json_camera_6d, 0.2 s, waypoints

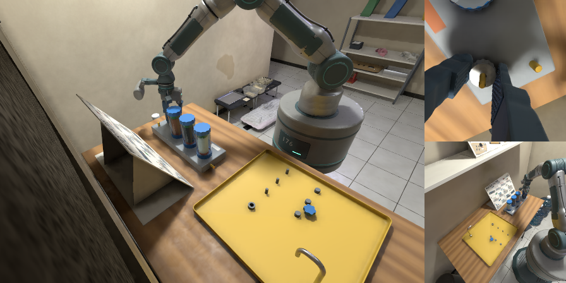R -192 -101 940, -3 79 61, -100 -5 2, 30. Base. Camera 569, -4 -77 -64
{"arm": {"position": [-0.192, -0.101, 0.940], "rotation": [-0.041, 0.607, -0.794, -0.999, -0.047, 0.016], "gripper": 0.030}, "base": [0.000, 0.000, 0.000]}

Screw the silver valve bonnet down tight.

{"arm": {"position": [-0.190, -0.106, 0.945], "rotation": [-0.505, 0.540, -0.674, -0.863, -0.345, 0.369], "gripper": 0.019}, "base": [0.000, 0.001, 0.000]}
